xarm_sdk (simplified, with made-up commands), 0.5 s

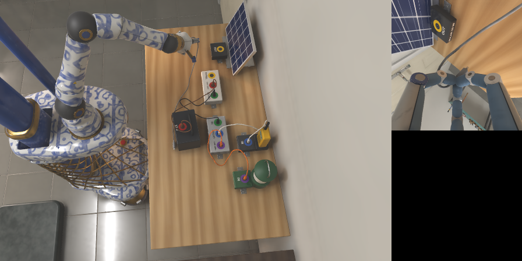R 554 328 941, 35 58 -73, -93 15 -32, 1, tips 0 -9 133, 5 3 130, -8 6 133. Base. Camera 519 -564 2034, 2 38 -93, 100 -10 -2
arm.set_servo_cartesian([553.8, 327.7, 941.2, -156.2, 36.7, -84.3])
arm.set_gripper_position(6)
arm.move_thumb(0.0, -9.2, 132.6)
arm.move_index(5.3, 3.3, 129.8)
arm.move_middle(-8.0, 6.0, 132.7)
base.move(0.0, 0.0, 0.0)

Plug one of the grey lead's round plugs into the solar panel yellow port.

arm.set_servo_cartesian([686.5, 359.5, 933.4, -150.2, 46.2, -87.3])
arm.set_gripper_position(0)
arm.move_thumb(0.0, -2.7, 128.3)
arm.move_index(1.1, 0.3, 126.3)
arm.move_middle(0.3, -0.3, 125.7)
base.move(0.0, 0.1, 0.0)
